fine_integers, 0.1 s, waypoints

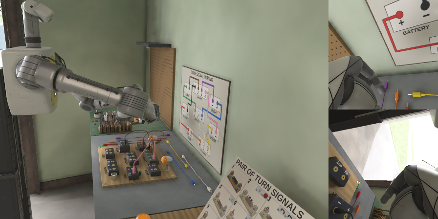R 472 88 198, 18 67 -72, -97 26 0, 21, tips 14 24 134, 17 77 135, 7 47 80, -11 43 71. L 688 267 150, 12 -15 -98, -87 -49 -3, 21, tips 14 -25 134, 17 -77 135, 7 -47 80, -11 -43 71. Base. Camera 280 -1317 680, 28 92 -27, 96 -28 3
47206,8798,19784,-14962,19552,6133,2108,1431,2445,13368,1658,7672,13517,668,4673,8013,-1072,4346,7087,68798,26738,15013,26443,-15427,2682,2108,1429,-2460,13418,1652,-7696,13546,702,-4679,7990,-1071,-4322,7130,0,0,0

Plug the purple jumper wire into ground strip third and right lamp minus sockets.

46356,9702,20096,-15703,19107,6438,2113,1412,2450,13367,1636,7641,13510,658,4688,8039,-1075,4368,7067,70396,28412,14519,27256,-13285,3834,2123,1414,-2361,13420,1622,-7637,13540,695,-4695,7928,-1071,-4322,7140,-10,0,-1
